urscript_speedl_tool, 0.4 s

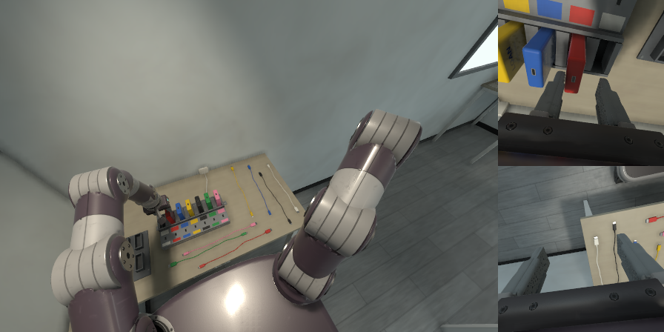R 341 651 389, 0 100 0, -92 0 -39, 94. L -403 793 413, -9 97 21, -92 0 -40, 44. Base. Camera 917, 0 75 66, 100 0 0

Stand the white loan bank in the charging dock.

speedl(in_tool([0.000, 0.001, 0.000, 0.00, 0.00, 0.00]), a=5) # right
rq_move(0) # right
speedl(in_tool([0.027, 0.226, -0.030, 0.00, 0.00, 0.00]), a=5) # left
rq_move(136) # left
set_base([0.000, 0.000, 0.000])
